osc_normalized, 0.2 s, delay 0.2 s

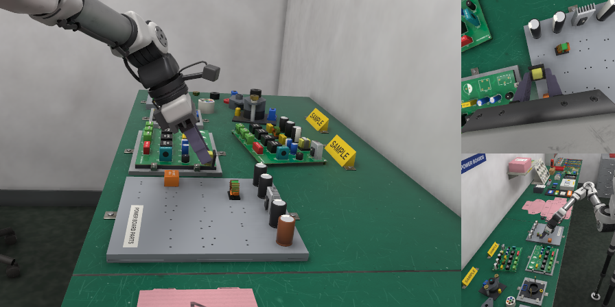R 684 -37 58, 50 -1 -87, -2 -100 1, 29. Base. Camera 620 -818 342, 14 93 -34, 99 -12 7

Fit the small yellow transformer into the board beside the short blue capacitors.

[0.019, 0.138, -0.009, 0.005, 0.325, 0.000, 1.00, 0.000, 0.000, 0.000]
